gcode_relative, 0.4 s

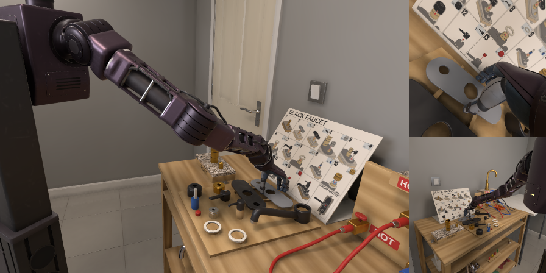R 447 -537 35, -1 -1 -100, 80 -59 0, 60, tips 12 5 106, 18 78 106, 3 79 105, -10 82 102, -23 79 90. Base. Camera -338 -715 474, 82 47 -31, 51 -86 3

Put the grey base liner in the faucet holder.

G91 G1 X-0.3 Y0.3 Z-9.4 A0.0 B0.0 C0.0 S71.7
M100 (thumb) -0.1 -3.6 -1.4
M100 (index) 0.0 2.9 -0.7
M100 (middle) 0.0 1.4 0.0
